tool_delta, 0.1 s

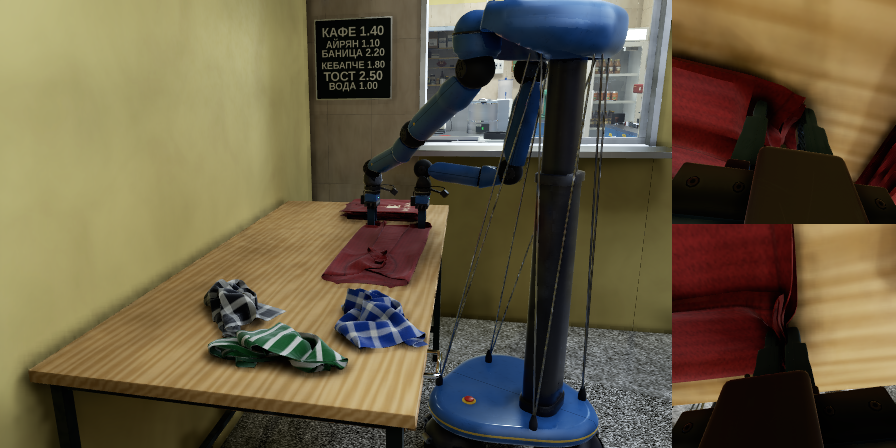R 331 543 2098, -1 100 -5, 24 5 97, 9. L 136 544 2150, -3 99 -10, 24 10 97, 33. Base. Camera 1359, 0 25 97, 100 2 0

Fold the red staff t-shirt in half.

R500501503500499500499 L500498503501500500498 B500500500
